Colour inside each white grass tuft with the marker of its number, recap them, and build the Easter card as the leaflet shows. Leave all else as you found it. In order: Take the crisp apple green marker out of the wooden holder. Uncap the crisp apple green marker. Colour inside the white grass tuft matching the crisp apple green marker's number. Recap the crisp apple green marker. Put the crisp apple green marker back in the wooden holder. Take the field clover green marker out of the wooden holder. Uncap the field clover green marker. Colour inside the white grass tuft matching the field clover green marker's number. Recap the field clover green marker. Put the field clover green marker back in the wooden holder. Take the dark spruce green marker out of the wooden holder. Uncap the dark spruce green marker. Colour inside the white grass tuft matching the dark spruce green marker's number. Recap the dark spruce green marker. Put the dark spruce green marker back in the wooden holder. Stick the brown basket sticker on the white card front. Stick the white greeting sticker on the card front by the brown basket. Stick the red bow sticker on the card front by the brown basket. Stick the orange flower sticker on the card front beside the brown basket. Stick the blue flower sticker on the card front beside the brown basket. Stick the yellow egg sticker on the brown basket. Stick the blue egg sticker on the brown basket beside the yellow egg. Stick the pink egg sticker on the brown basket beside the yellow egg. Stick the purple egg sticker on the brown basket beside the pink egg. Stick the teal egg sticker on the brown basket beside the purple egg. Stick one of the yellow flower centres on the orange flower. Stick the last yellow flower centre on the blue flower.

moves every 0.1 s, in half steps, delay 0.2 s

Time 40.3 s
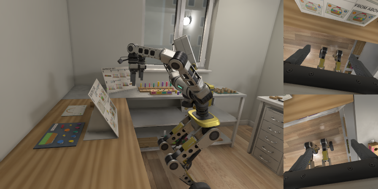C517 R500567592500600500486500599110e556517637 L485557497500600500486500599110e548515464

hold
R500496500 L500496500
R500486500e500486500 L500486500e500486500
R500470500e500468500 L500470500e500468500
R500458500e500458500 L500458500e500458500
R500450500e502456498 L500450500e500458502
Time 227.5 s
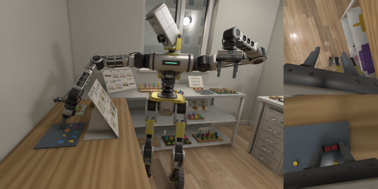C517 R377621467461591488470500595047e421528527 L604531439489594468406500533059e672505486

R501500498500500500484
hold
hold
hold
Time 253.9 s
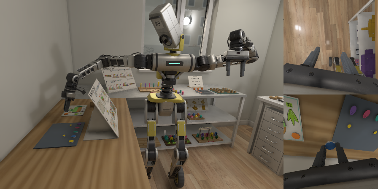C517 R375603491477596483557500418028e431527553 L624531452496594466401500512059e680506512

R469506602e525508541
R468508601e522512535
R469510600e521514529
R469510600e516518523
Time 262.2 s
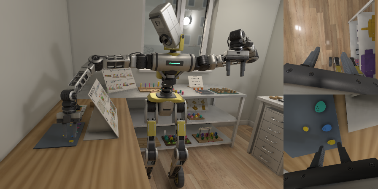C517 R408617428503598479599500513036e427526497 L624531452496594466401500512059e680506512

hold
hold
R502502501500508500500
R503504499500516500500
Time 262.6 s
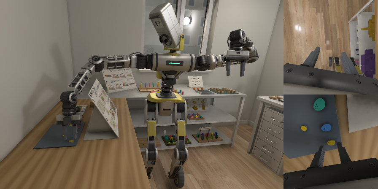C517 R408618428503598479599500513036e427526497 L624531452496594466401500512059e680506512

R503506499500520500500
R500508500500522500500
R502512501500516500500
R502514501500508500500
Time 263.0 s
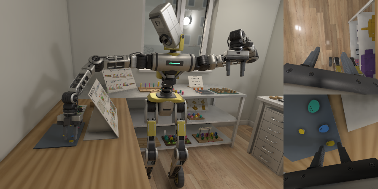C517 R408619428500598479600500499036e427526497 L624531452496594466401500512059e680506512

R500512500
R500510500
hold
hold
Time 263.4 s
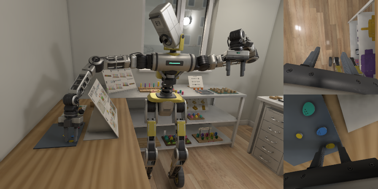C517 R408622428499598479600500496036e428527495 L624531452496594466401500512059e680506512

R498500499500500500484
hold
R500500500
hold
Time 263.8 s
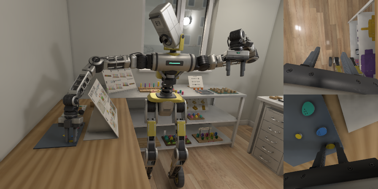C517 R408622428499598479600500496024e428527495 L624531452496594466401500512059e680506512

hold
R500500500500500500495
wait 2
R499490502
R499478504
R494460515500498500500
R490448529
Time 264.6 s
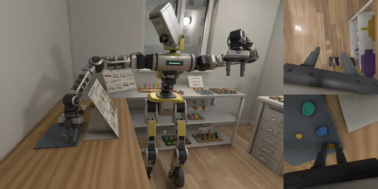C517 R408621428499598479600500496024e427526497 L624531452496594466401500512059e680506512

R482442551500496500500
R475444570500494500500
R470454584500494500500
R467464591500496500500
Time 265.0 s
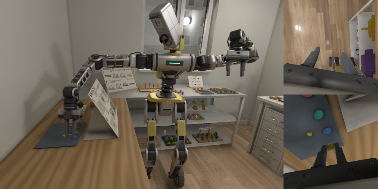C517 R405610436499598479600500498024e423524513 L624531452496594466401500512059e680506512

R467472596500496500500
R468478597500494500500e510510589
R467484598e514512582
R467490598500496500500e519510578
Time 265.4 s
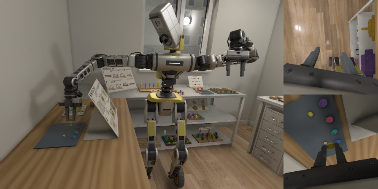C517 R398602456500598478600501502024e424526534 L624531452496594466401500512059e680506512

R467494598502496501500e522508571
R467496598502496501500
R467500598500496500500
R466504600500496500500
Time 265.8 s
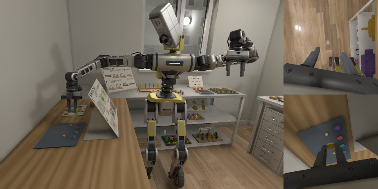C517 R391600477500598479600501505024e429527550 L624531452496594466401500512059e680505512

R466506600500496500500e525508546
R466508600502496501500e524510540
R467514598502496501500e524512536
R467516598502496501500
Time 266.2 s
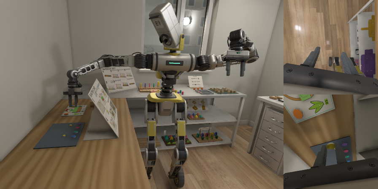C517 R384600499501598479600501509024e435528560 L624531452496594466401500512059e680505512

R467520598500496500500
R468526597500494500500
R468534594501494498500
R469540588501494498500
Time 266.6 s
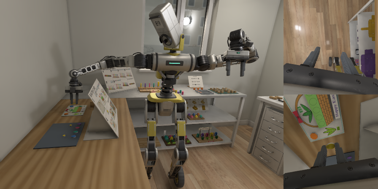C517 R377604521501598479599501512024e438531565 L624531452496594466401500512059e680506512

R475544572500494500500
R480546554500494500500
R489536531
R494522513
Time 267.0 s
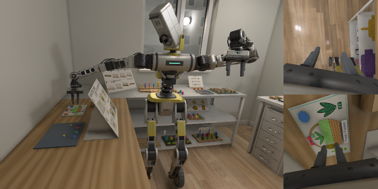C517 R371613538503598479599500516024e437538561 L624531452496594466401500512059e680506512

R498510506
hold
hold
hold
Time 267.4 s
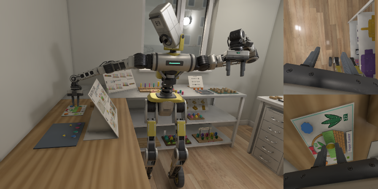C517 R370617541503598479599500517024e436540559 L624531452496594466401500512059e680506512

R500504500
R500510500
R500516500
R500516500
R498512499
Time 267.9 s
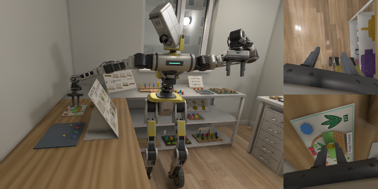C517 R370619541503598479599500517024e436541558 L624531452496594466401500512059e680506512

R500508500
R500504500
R500502500500500500510
R500502500500500500508
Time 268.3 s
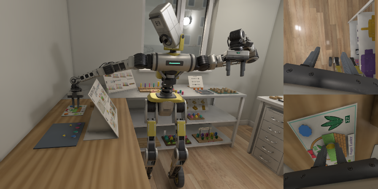C517 R370621541503598479599500517024e436542557 L624531452496594466401500512059e680506512

R501498498
R502482494
R501470488
R501478491e502492508
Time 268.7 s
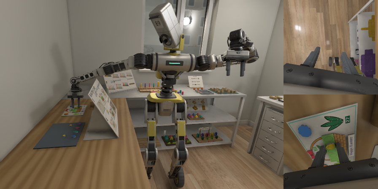C517 R370621541503598479599500517032e436541558 L624531452496594466401500512059e680506512

Re501502503
R500498500
hold
hold
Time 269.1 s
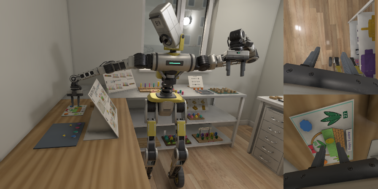C517 R370617540503598479599500517032e436540559 L624531452496594466401500512059e680506512

R500502500500500500475
hold
R500500500
hold
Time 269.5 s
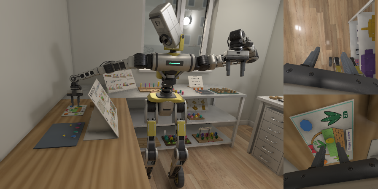C517 R370617540503598479599500517006e436540559 L624531452496594466401500512059e680506512

R500502500
R500510500
R500520500
R500520500
R500514500
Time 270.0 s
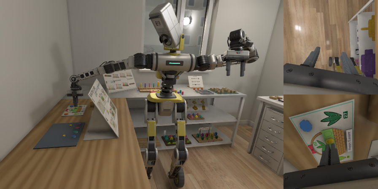C517 R370618540503598479599500517003e436541558 L624531452496594466401500512059e680506512

R500508500
hold
hold
R500502500
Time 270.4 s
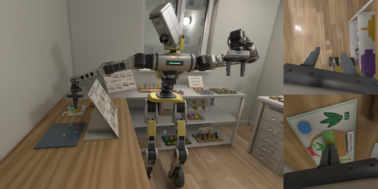C517 R370620540503598479599500517003e436542558 L624531452496594466401500512059e680506512

R500492500
R501484498
R503476495502500501521
R508464481
R514454466504500501518
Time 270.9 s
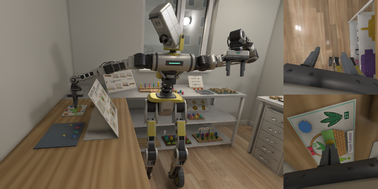C517 R370618539503598479599500517004e436539560 L624531452496594466401500512059e680506512

R523452445504500501500
R529456428504500501500e507468514
R534466417504500501500
R535476410504500501500
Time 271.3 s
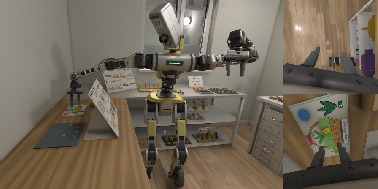C517 R374608530502598482599501517036e437532564 L624531452496594466401500512059e680505512

R535484405504500501500
R537488407504500501500e480488472
R537492407504500501500e478494465
R535494405503500499500e476494460
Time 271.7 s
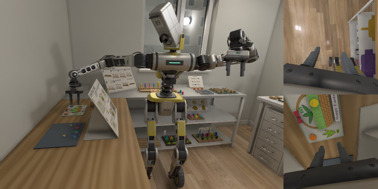C517 R382603511502599486599501517036e434527560 L624531452496594466401500512059e680505512

R535498405504500498500e473496448
R535500405e473496443
R535504405503498499500e475496437
R535506405504498501500e477500431
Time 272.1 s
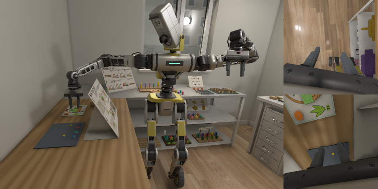C517 R389602490502599489599500517036e429526550 L624531452496594466401500512059e680506512

R533508404504500501500
R534512407504500501500
R533516409504500501500
R533520409504500501500
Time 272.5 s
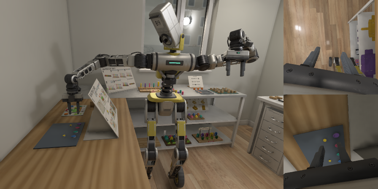C517 R397604470502600493598499518036e424525533 L624531452496594466401500512059e680505512

R529528411506500502500
R526536416506500502500
R521542430506500502500
R516542448
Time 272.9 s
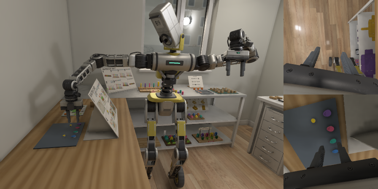C517 R403610450501600497598499518036e424524511 L624531452496594466401500512059e680505512

R509534470502500501500
R502522487
R501510496
hold
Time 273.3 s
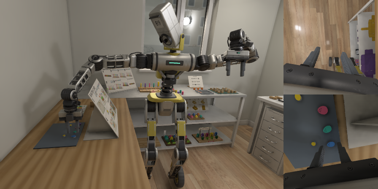C517 R406618440501600500598499518036e426526499 L624531452496594466401500512059e680505512

hold
hold
R499504502
R499510502
R500514500
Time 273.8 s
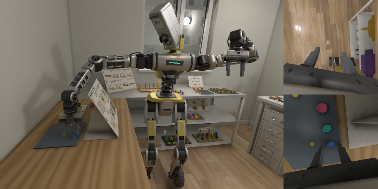C517 R406618440500600500598500518036e427526498 L624531452496594466401500512059e680505512

R500516500
R500514500
R500508500500502500500
R500504500
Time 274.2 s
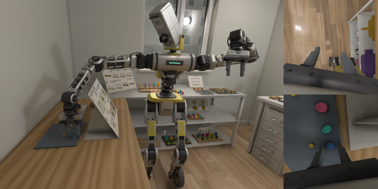C517 R406622440500600500598500518036e427527497 L624531452496594466401500512059e680505512

hold
hold
R500500500500500500485
hold
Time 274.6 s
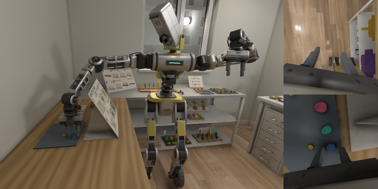C517 R406622440500600500599500517036e427527497 L624531452496594466401500512059e680505512

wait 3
R500500500500500500495
hold
hold
R500490500
R498480503
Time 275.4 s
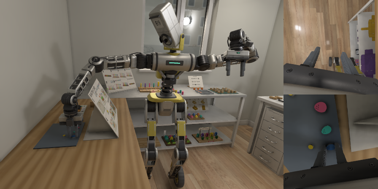C517 R406622440500600500599500517024e427527497 L624531452496594466401500512059e680505512

R494464515
R490450529
R484444549
R477444566500500500500
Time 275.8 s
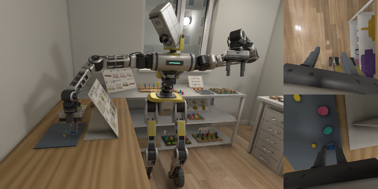C517 R405615443500600500599500517024e425525503 L624531452496594466401500512059e680505512

R473448579e492502598
R472454585e499510598
R471464589e505512593
R470470591
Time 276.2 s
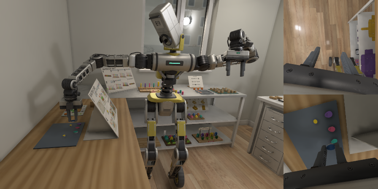C517 R400604460500600499599500517024e423525524 L624531452496594466401500512059e680506512

R469478592
R468484594502500501500
R467488596e521504569
R467494596e522506563
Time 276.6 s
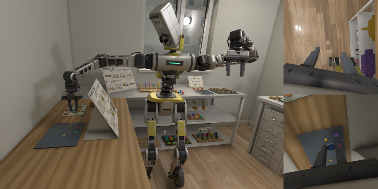C517 R393598480500600499599500517024e426526542 L624531452496594466401500512059e680505512

R465500595e524506557
R467504596
R467508596
R467510596
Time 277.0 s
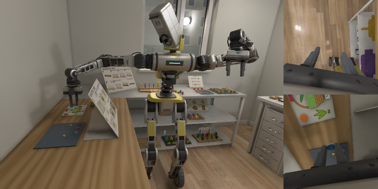C517 R386598500500600500599500517024e431527555 L624531452496594466401500512059e680505512

R465516595e521508533
R466520593e516514526
R467526591e514514519
R468532590e511518512
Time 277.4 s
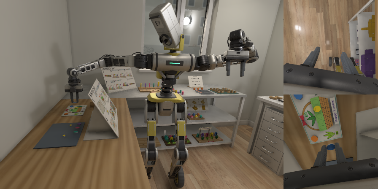C517 R378601521500600500599500517024e435528562 L624531452496594466401500512059e680506512

R468538587e507524504
R469544581e501528496
R476548568
R482548548502498501500
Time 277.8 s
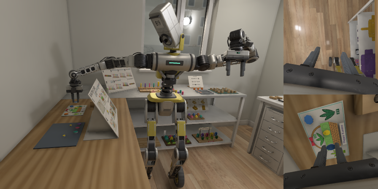C517 R372609540500600499599500517024e437533563 L624531452496594466401500512059e680506512

R489538527
R495524511
hold
R499502502
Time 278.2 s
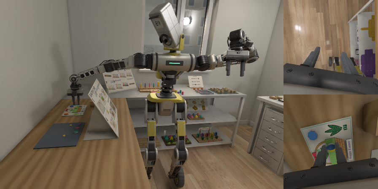C517 R369617547500600500598500518024e436538560 L624531452496594466401500512059e680506512

hold
hold
R501504498
R500510500
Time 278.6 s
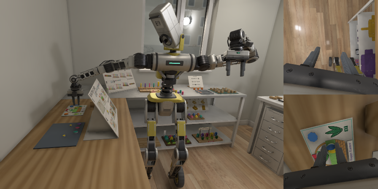C517 R369618547500600500598500518024e436538560 L624531452496594466401500512059e680506512

R500514500
R500516500
R500514500
R500508500
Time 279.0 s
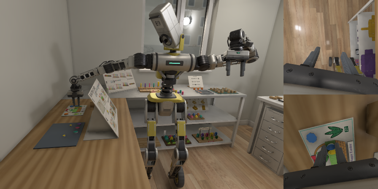C517 R369620547500600500598500518024e436540559 L624531452496594466401500512059e680506512

R500504500
R500502500500500500510
R500502500498500499508
hold
hold
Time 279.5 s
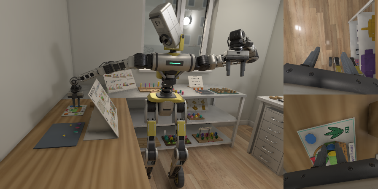C517 R369621547500600500598500518024e436540558 L624531452496594466401500512059e680506512

hold
hold
R500496500
R500484500
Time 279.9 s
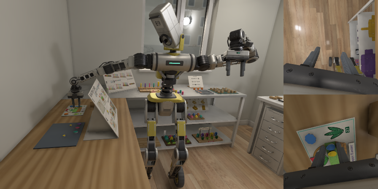C517 R369622547500600499598500518032e436541558 L624531452496594466401500512059e680506512

R500474500
R500480500
R500492500
R500498500
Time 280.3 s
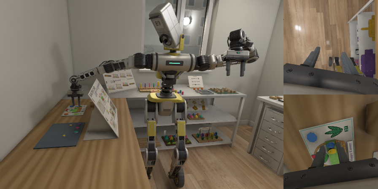C517 R369618547500600499598500518032e436538559 L624531452496594466401500512059e680506512

hold
hold
R500500500500500500475
hold
hold
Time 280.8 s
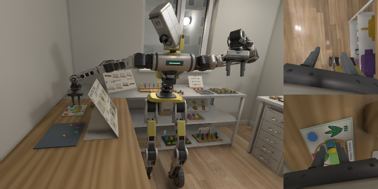C517 R369617547500600499598500518023e436538559 L624531452496594466401500512059e680506512

hold
R500502500
R500512500
R500520500
R500518500
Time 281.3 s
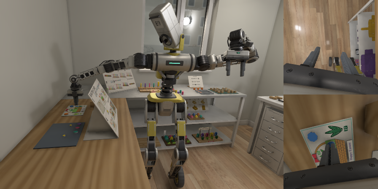C517 R369618547500600499598500518004e436539559 L624531452496594466401500512059e680506512

R500514500
R500508500
hold
R500510500
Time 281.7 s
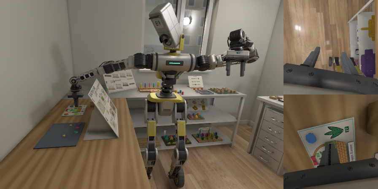C517 R369621547500600500598500518004e435540558 L624531452496594466401500512059e680505512

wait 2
R500502500
R500492500500500500500
R501484498
R502474494501500503500
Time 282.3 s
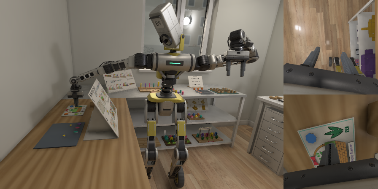C517 R369620547500600500598500518004e436539558 L624531452496594466401500512059e680506512

R504458483501500506500e509476526
R509442472500500507519
R515428457499500512500
R519424443500500514515
